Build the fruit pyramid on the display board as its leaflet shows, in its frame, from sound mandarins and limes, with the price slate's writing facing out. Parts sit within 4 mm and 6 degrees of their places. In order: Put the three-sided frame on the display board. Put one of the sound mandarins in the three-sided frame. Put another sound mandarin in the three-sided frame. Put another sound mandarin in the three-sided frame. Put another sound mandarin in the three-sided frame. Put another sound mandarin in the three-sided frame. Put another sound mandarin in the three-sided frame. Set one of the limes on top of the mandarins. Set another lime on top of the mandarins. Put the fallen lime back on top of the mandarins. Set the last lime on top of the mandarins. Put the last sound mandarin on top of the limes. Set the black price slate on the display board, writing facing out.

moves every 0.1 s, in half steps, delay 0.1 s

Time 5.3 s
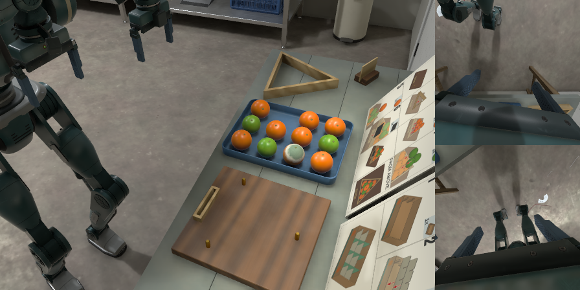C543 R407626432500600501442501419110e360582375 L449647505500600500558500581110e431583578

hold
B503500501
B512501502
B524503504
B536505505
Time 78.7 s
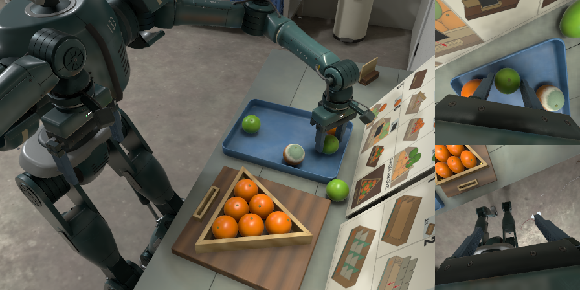C543 R439628380500600501449501414110e397590321 L564688445500600499413500450052e521624507

hold
hold
hold
L500482500
L499460498
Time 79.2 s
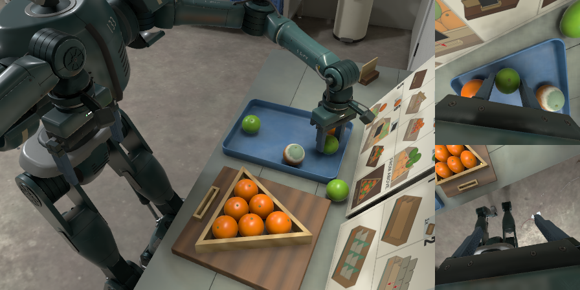C543 R439628380500600501449501414110e397590321 L564688445500600500413500450050e521624507

L495432496500504500500
L487414490500506500500
L472408476500508500500
L456418461500510500500
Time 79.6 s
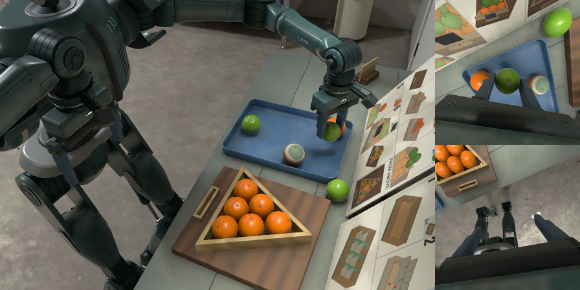C543 R439628380500600501449501414110e397590321 L562674443500600499412500452050e522619508

L440438447501512502500
L432456439501512502500
L425474434501512502500
L423486430500512500500
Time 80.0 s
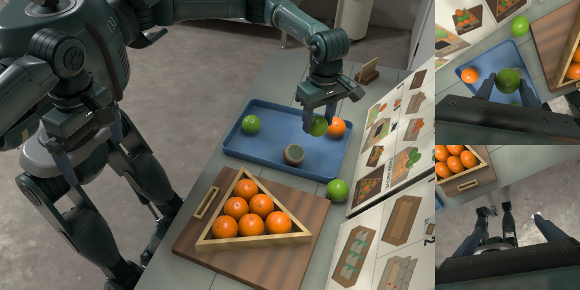C543 R439628380500600501449501414110e397590321 L549661432500600500408500460050e523615504

L422492429500510500500
L422492429500510500500
L420492430500512500500
L421492432500512500500
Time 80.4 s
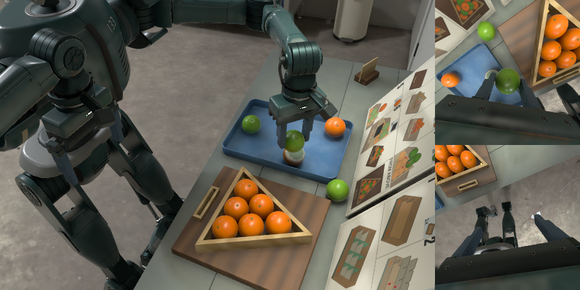C543 R439628380500600501449501414110e397590321 L533659417501600500405500467050e523614493

L423492430500512500500
L423494430498512501500
L425498434498510501500
L434504442500508500500
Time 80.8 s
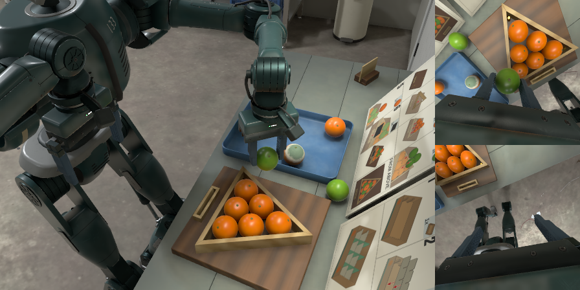C543 R439628380500600501449501414110e397590321 L516658403500600499403500476050e522614480

L454510459500506500500
L476514478500504500500
L491512492
hold
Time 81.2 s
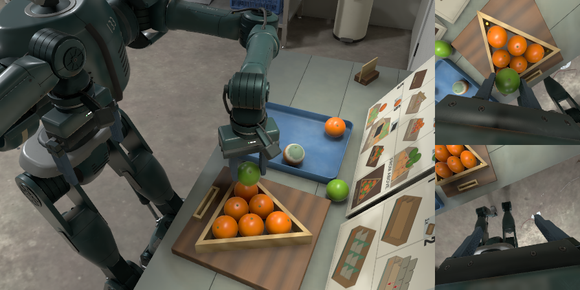C543 R439628380500600501449501414110e397590321 L508660395500600500402500480050e519615470

hold
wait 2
L500516500
L502532499501500502500
L503546500
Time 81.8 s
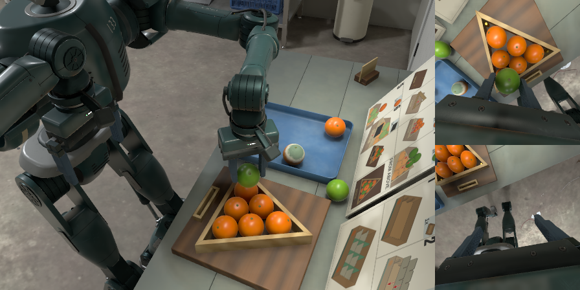C543 R439628380500600501449501414110e397590321 L508661395500600499402500480050e519616470

L501546502
L498538501
L500526500500500500510
L500514500500500500508
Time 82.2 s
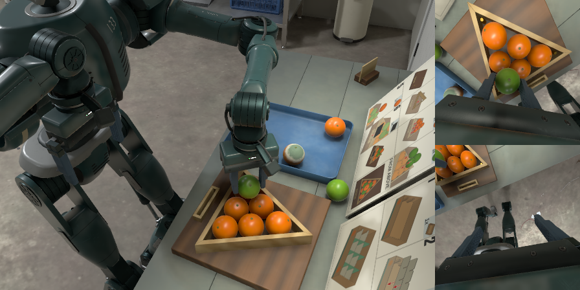C543 R439628380500600501449501414110e397590321 L508670395500600500402500480050e519620470

hold
hold
hold
hold
L503480500
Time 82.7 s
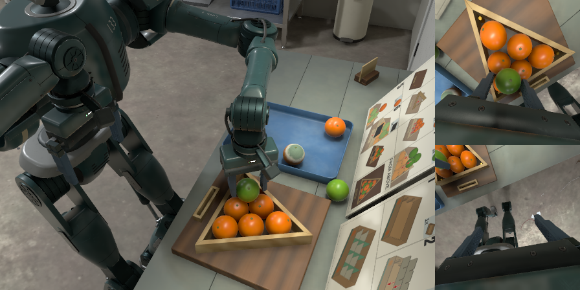C543 R439628380500600501449501414110e397590321 L508672395499600500402500480058e519621470

L511460502
L540452510497494500500
L573462520496490498508
L596478525495486496500
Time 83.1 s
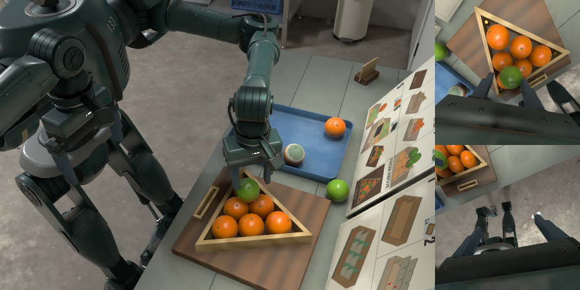C543 R439628380500600501449501414110e397590321 L511666396500600499402500478058e519618471

L603494527492484496500
L606506528492482496500
L607514529492482496500
L606520528492482496500
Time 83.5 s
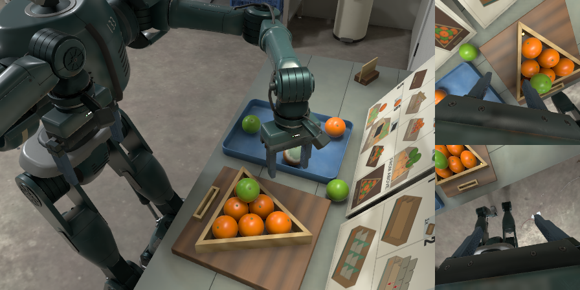C543 R439628380500600501449501414110e397590321 L532664401502600495406501467066e522616479

L603524527492482496500
L594534522492482496500
L579542516493484498500
L548540507496490498500
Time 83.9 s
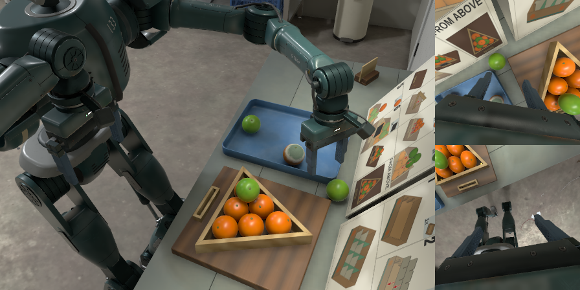C543 R439628380500600501449501414110e397590321 L554669407505599490411500455066e522618482

L520532500498496497500
L505518496499498498500
hold
L499502498
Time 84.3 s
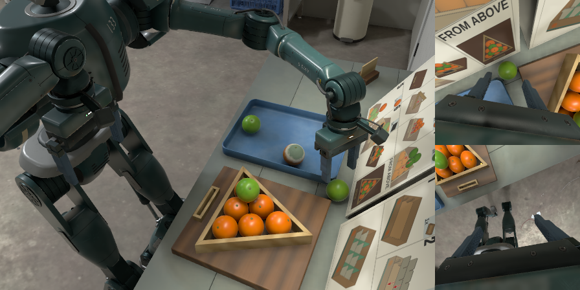C543 R439628380500600501449501414110e397590321 L561676408507599488413500451066e521620481

hold
hold
hold
L502514499500500500494
L502530496
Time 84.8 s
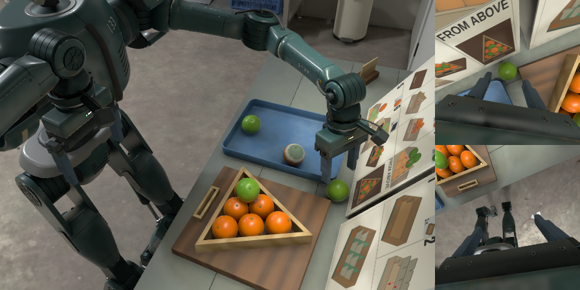C543 R439628380500600501449501414110e397590321 L561676407507599488413500450066e521620481

L502546493
L504550495499500498500
L503542498
L503530498
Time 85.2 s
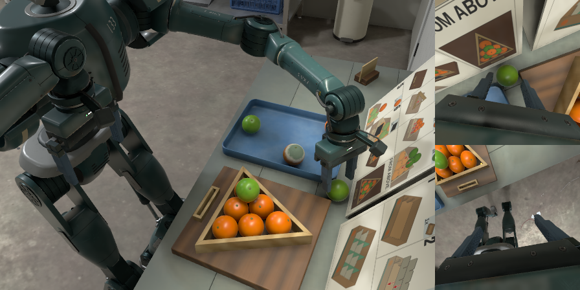C543 R439628380500600501449501414110e397590321 L561684406507599488413500451060e520624479

L502514496
hold
hold
L500500500500500500487
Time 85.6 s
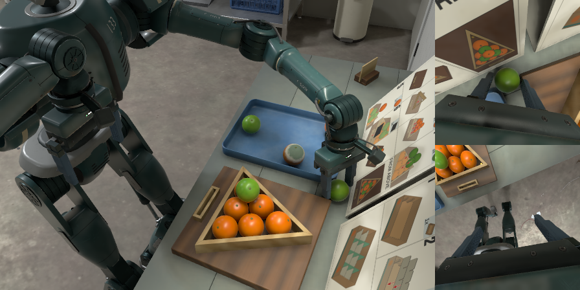C543 R439628380500600501449501414110e397590321 L561688406507599488413500450060e520626478

hold
hold
hold
hold
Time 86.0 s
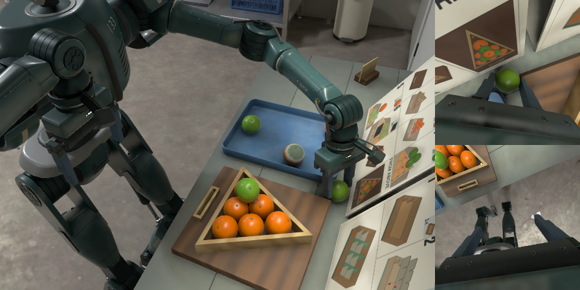C543 R439628380500600501449501414110e397590321 L561688406507599488413500450050e520626478

hold
L500480503
L496460505
L489432506501494502500
L480414503502490503500
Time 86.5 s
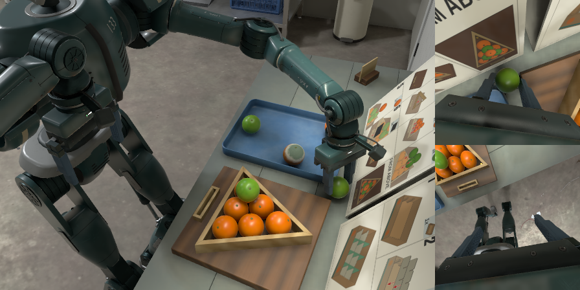C543 R439628380500600501449501414110e397590321 L561685407507599488413500450050e520624479

L465408494504484505500
L447416482505480506500
L432430469505480506500
L422446459505480506500
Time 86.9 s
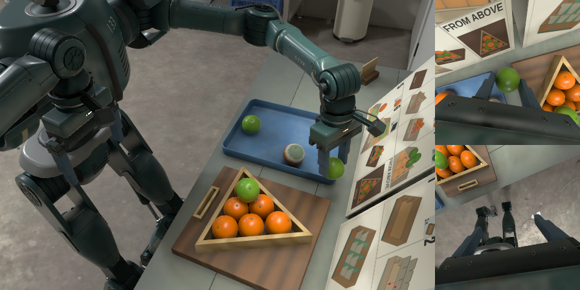C543 R439628380500600501449501414110e397590321 L554667405506599490419499441050e522617480

L414464452505478506500
L412476449506478505500
L412482446506478505500
L412484446505480504500
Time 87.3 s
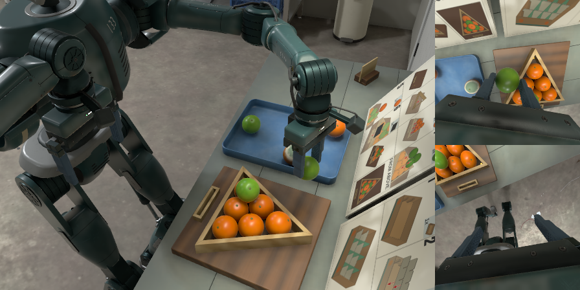C543 R439628380500600501449501414110e397590321 L537658396503600495429499429050e520613473

L416488448505480504500
L425494456505482504500
L450504470502486503500
L472512483501492502500
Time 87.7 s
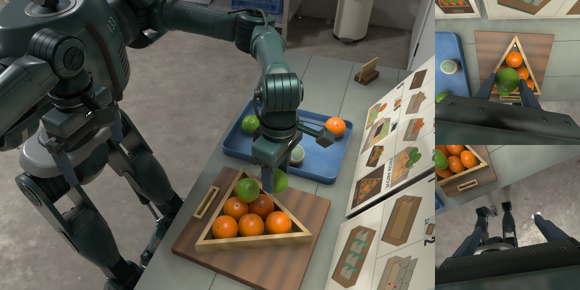C543 R439628380500600501449501414110e397590321 L519655386501600499440500420050e516611461

L490512493
hold
L500500500
hold
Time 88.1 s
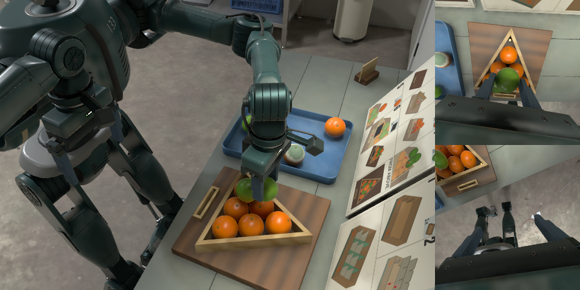C543 R439628380500600501449501414110e397590321 L515657383500600500443500418050e515612458

hold
L500518500
L500538497
L502556499
L502560499
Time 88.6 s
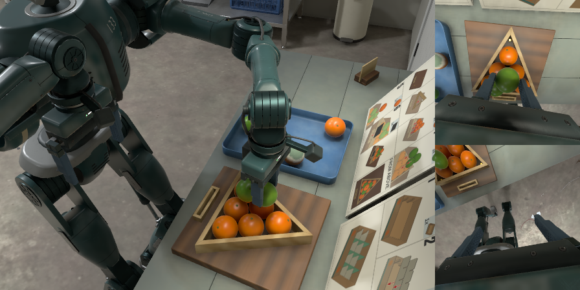C543 R439628380500600501449501414110e397590321 L515662383500600500443500418050e514614458

L500550500
L500532500500500500510
L500514500500500500508
hold
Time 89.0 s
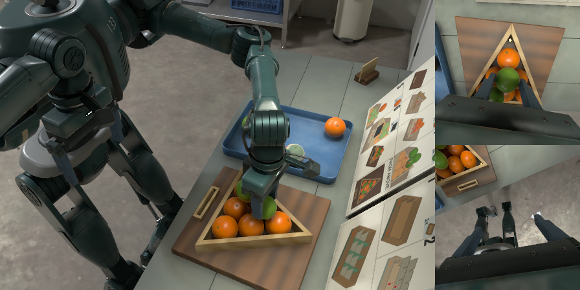C543 R439628380500600501449501414110e397590321 L515671383500600500443500418056e514619459

hold
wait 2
L501482502
L500464510
L499456538500506500500
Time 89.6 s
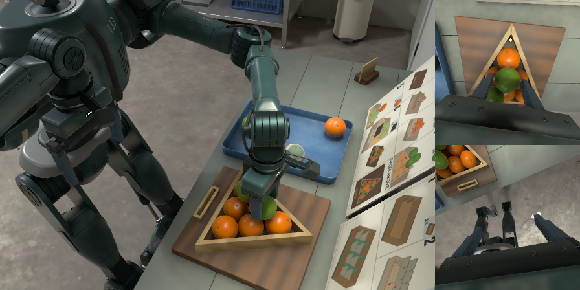C543 R439628380500600501449501414110e397590321 L516670383500600500443500418058e514619459

L497460570500510500508
L500474593501514502500
L498488604501518502500
L498500607501520502500
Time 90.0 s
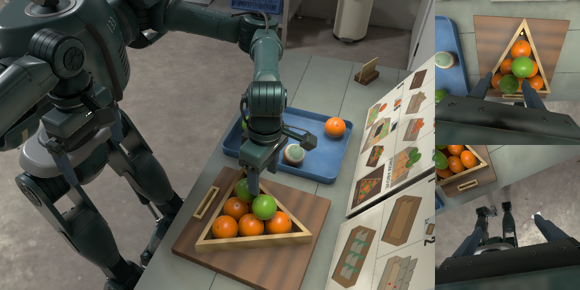C543 R439628380500600501449501414110e397590321 L515662396500600500438500421066e519616471

L496506608501520502500
L498508607501520502500
L498508607501518502500
L498508607501518502500
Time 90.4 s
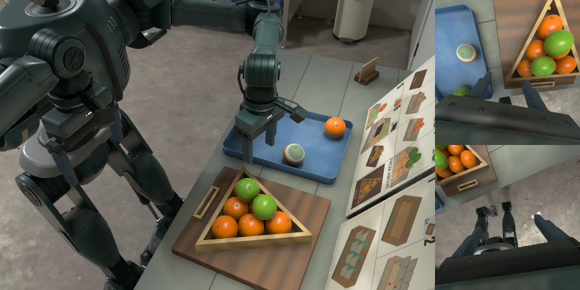C543 R439628380500600501449501414110e397590321 L515663418500600499428500431066e523618493

L499508608501520502500
L499508608501520502500
L498510607501518502500
L497514605500518500500
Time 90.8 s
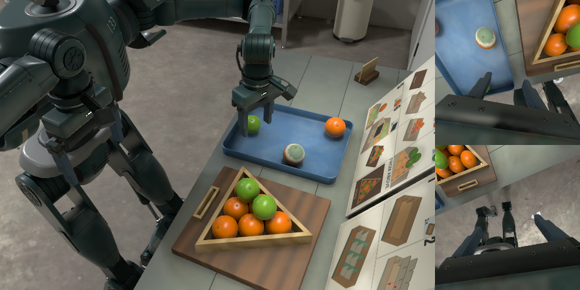C543 R439628380500600501449501414110e397590321 L515664438500600500420500440066e520618516

L497518605500518500500
L498528594501518502500
L499538578501516502500
L500538547502512499500
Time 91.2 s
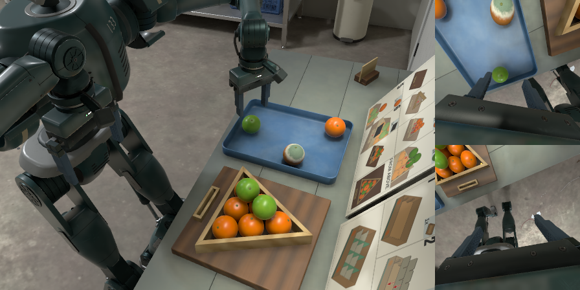C543 R439628380500600501449501414110e397590321 L515668462500600499412499453066e510617538

L500532520502506499500
L501520504
hold
L500502500500500500500
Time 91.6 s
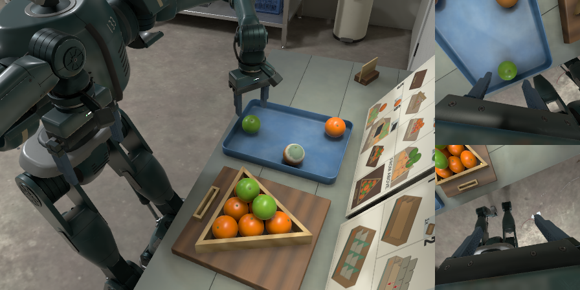C543 R439628380500600501449501414110e397590321 L514674468500600500409500458066e505617543

hold
hold
L500514500500500500494
L500530500
L500548500
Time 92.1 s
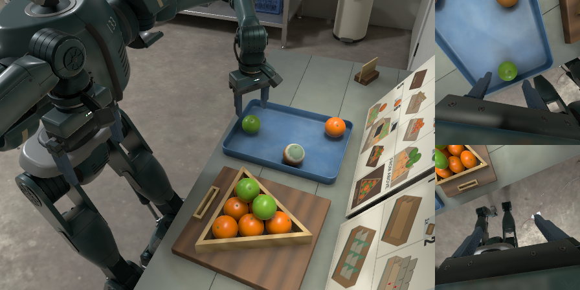C543 R439628380500600501449501414110e397590321 L515676468500600500409500458066e505617543

L502554499
L502546499e504504495
L500532500e502502499
L500514500
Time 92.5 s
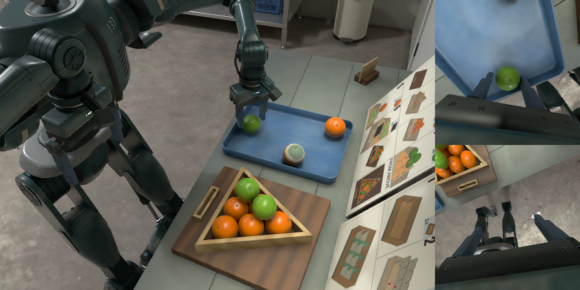C543 R439628380500600501449501414110e397590321 L514686468499600500409500458060e506620543

hold
hold
L500500500500500500487
hold
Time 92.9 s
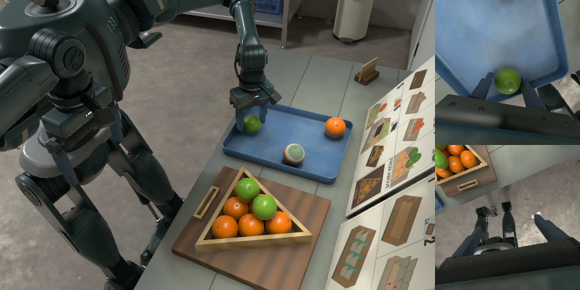C543 R439628380500600501449501414110e397590321 L514688468500600500409500458060e506620542

hold
hold
hold
hold
L500482500
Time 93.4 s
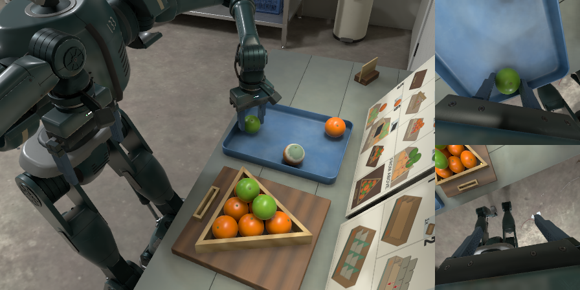C543 R439628380500600501449501414110e397590321 L514688468500600500409500458050e506620542

L500460500500502500500
L500436493500508500500
L496420485498518501500
L494414469500528500500
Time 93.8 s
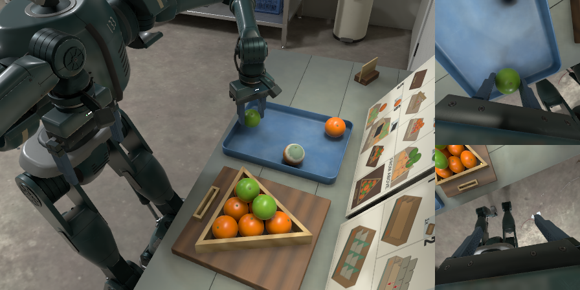C543 R439628380500600501449501414110e397590321 L514683468500600500409500459050e506618543

L491422452500534500500
L490438433501536502500
L489454418501536502500
L487470410500536500500e546496405
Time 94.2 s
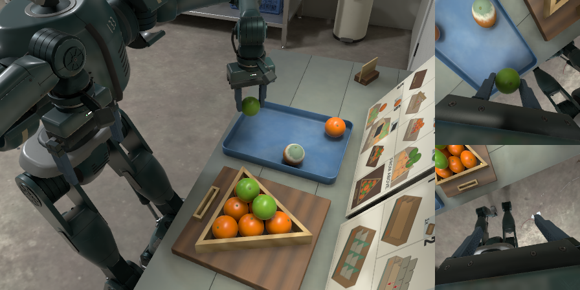C543 R439628380500600501449501414110e397590321 L513665459500600500402500482050e512616534

L485482406500536500500e540494403
L485488406499536498500
L486490408499536498500
L486490405498536501500
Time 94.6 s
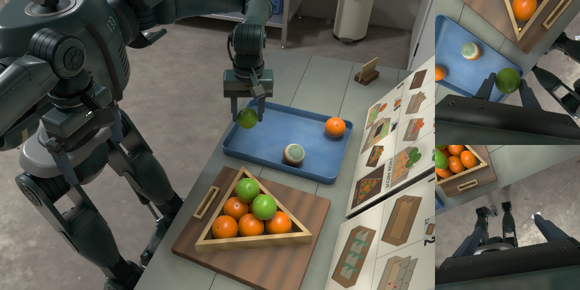C543 R439628380500600501449501414110e397589321 L510660439500600501400500508050e521615513

L486490405498536501500
L486490405499536498500
L485490406499536498500
L485490406498536501500
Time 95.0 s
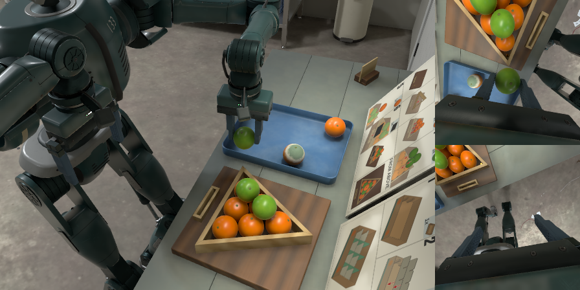C543 R439628380500600501449501414110e397589321 L507658419500600500406499534050e523615492

L486490405498536501500
L486492405499536498500
L486494405499536498500
L487498412497534500500
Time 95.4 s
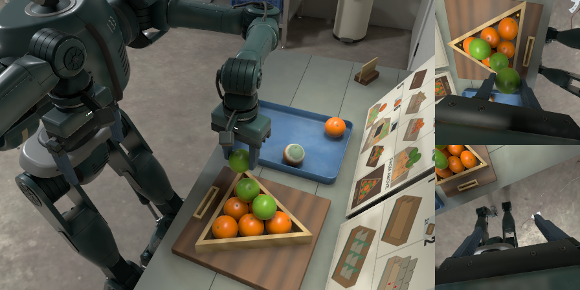C543 R439628380500600501449501414110e397589321 L504656402499600501417499555050e520613472

L490502423497530500500
L493508448499520498500
L497512472499512498500
L500510490
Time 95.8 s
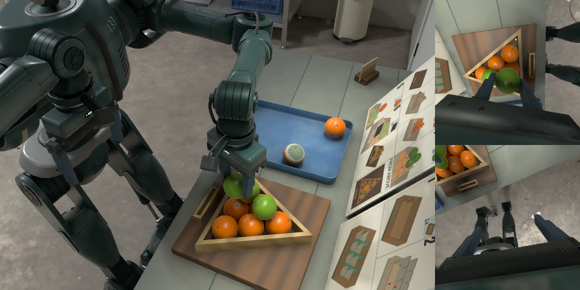C543 R439628380500600501449501414110e397589321 L501656384499600500432499573050e514611457

L500506497
hold
hold
L500500500
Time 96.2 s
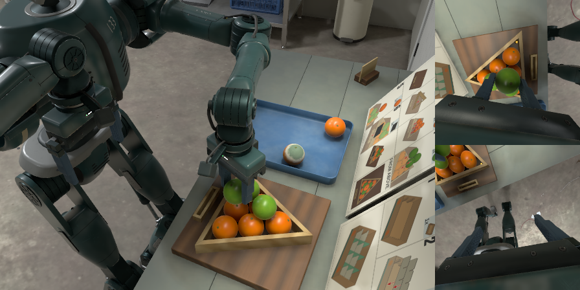C543 R439628380500600501449501414110e397589321 L501658382500600500434500575050e514612456

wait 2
L501518502
L503538500
L503556500501500502500
L503558500
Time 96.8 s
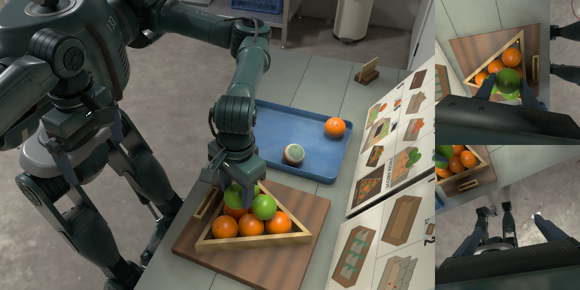C543 R439628380500600501449501414110e397589321 L501662382500600500434500575050e514614457

L501548502
L500530500500500500510
L500514500499500498508
hold
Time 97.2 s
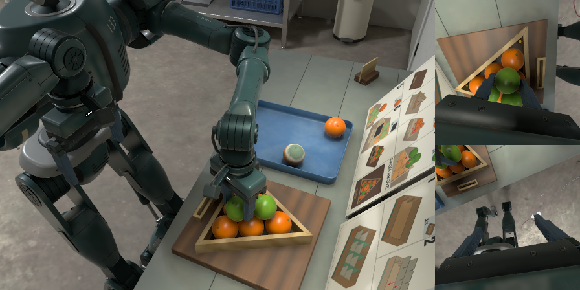C543 R439628380500600501449501414110e397589321 L501672382499600500434499575056e513619457

L500500500500500500500
L500500500
hold
hold
L501480502
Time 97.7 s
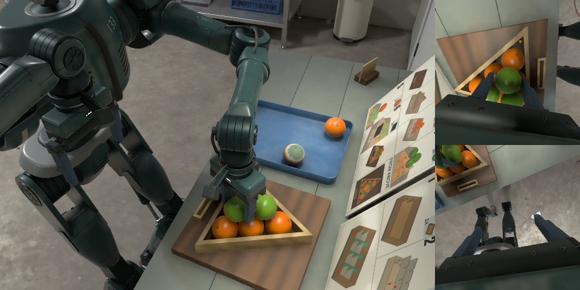C543 R439628380500600501449501414110e397589321 L501672382499600500434500575058e513619457

L506460508
L527450532
L549456558499500498511
L566470578500500497500
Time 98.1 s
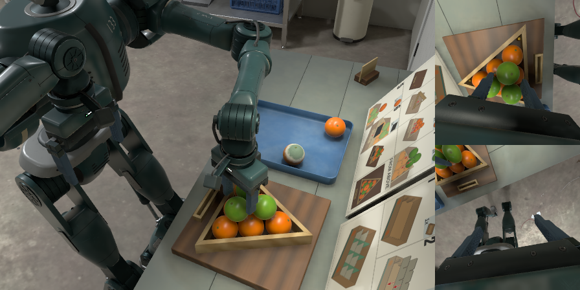C543 R439628379500600501449501414110e397589321 L503666385500600500434500575058e515616460

L572486586500502497500
L573498588499502496500
L573504588
L573508588500500497500
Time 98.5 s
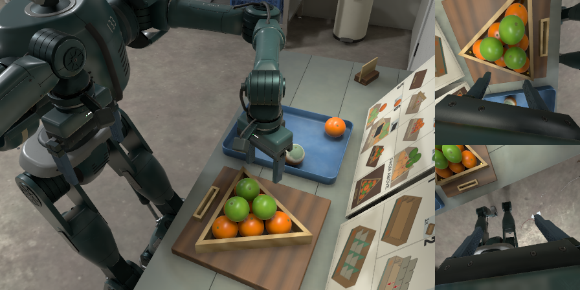C543 R439628380500600501449501414110e397589321 L518662402502600499435502576069e522614478

L575508586500500497500
L573506588499500496500
L574506589
L573506588499502496500
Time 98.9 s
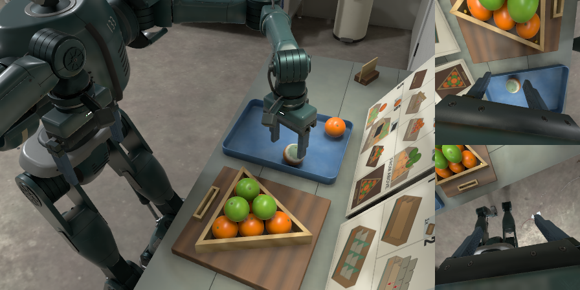C543 R439628380500600501449501414110e397589321 L534663420505600499435504576069e523614496

L575506586
L573506588499500496500
L573508588499500496500
L573510588499500496500
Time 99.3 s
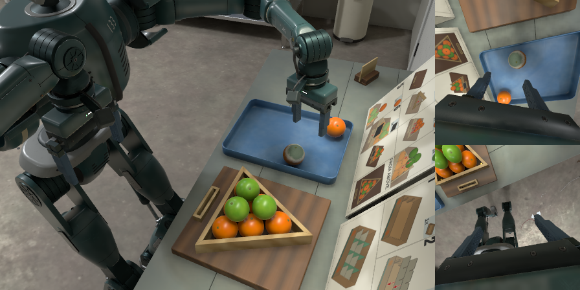C543 R439628380500600501449501414110e397589321 L550665439507600498436506576069e521614512

L574514585
L569526576499500496500
L560536563
L537538540500500497500
